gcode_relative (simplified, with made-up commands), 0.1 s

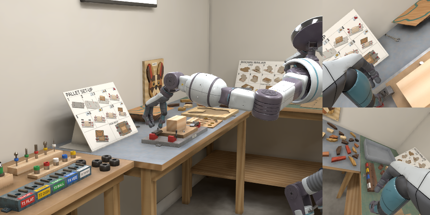R 568 -333 224, -1 0 -100, 100 -1 -1, 14, tips 22 34 153, 23 82 155, 8 55 93. L 403 884 85, -2 3 -100, -91 -41 0, 28, tips 21 -33 153, 34 -82 155, 9 -80 155. Base. Camera -1341 2061 555, 81 -56 -18, -57 -82 -1

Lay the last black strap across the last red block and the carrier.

T1 G91 G1 X0.0 Y0.0 Z0.0 A0.0 B0.0 C0.0 S14.0
T2 G91 G1 X21.6 Y-7.2 Z4.1 A0.0 B-0.1 C-0.9 S45.9
T2 M100 (thumb) 0.4 3.2 0.1
T2 M100 (index) 0.0 -3.7 0.0
T2 M100 (middle) 0.0 -3.4 0.0
